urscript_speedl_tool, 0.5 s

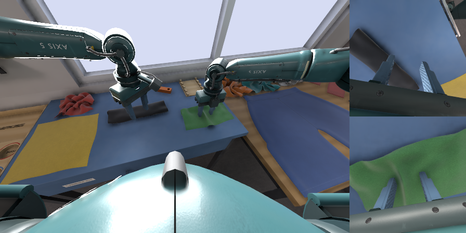R 143 397 371, 0 100 1, 97 0 26, 46. L -128 303 291, -1 100 -1, -58 -1 -82, 51. Base. Head 0 49. Camera 1211, 0 75 66, 100 0 0

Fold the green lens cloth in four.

speedl(in_tool([-0.001, 0.002, 0.000, 0.00, 0.01, 0.00]), a=5) # right
rq_move(176) # right
speedl(in_tool([0.000, 0.000, 0.000, 0.00, 0.00, 0.00]), a=5) # left
rq_move(138) # left
set_base([0.000, 0.000, 0.000])
set_head([0.00, 0.00])
